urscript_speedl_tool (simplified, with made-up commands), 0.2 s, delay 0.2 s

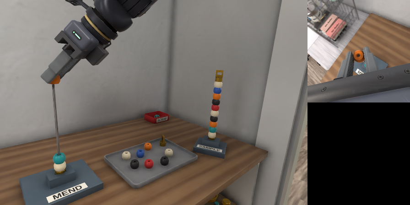R -202 51 399, -71 70 3, 4 0 100, 24. Base. Camera 314, 1 24 97, 100 -4 0

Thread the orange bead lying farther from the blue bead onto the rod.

speedl(in_tool([-0.101, -0.001, 0.102, 0.00, 0.00, 0.00]), a=5)
rq_move(218)
set_base([0.000, 0.000, 0.00])
